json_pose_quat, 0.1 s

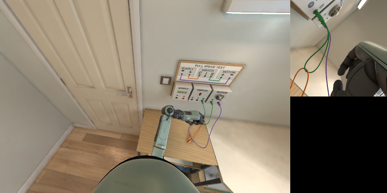R 489 -378 210, -21 -58 -79, 5 -81 58, 4, tips 22 40 128, 24 73 130, 8 53 89, -14 48 79. Base. Camera 112 2 854, 71 1 -70, 2 -100 0
{"arm": {"position": [0.489, -0.378, 0.210], "rotation": [0.308, 0.945, -0.008, -0.108], "gripper": 0.004, "thumb": [0.022, 0.040, 0.128], "index": [0.024, 0.073, 0.130], "middle": [0.008, 0.053, 0.089], "ring": [-0.014, 0.048, 0.079]}, "base": [0.000, 0.000, 0.000]}

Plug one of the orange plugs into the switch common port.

{"arm": {"position": [0.479, -0.378, 0.192], "rotation": [0.203, 0.963, 0.095, -0.149], "thumb": [0.021, 0.040, 0.128], "middle": [0.008, 0.052, 0.089]}}
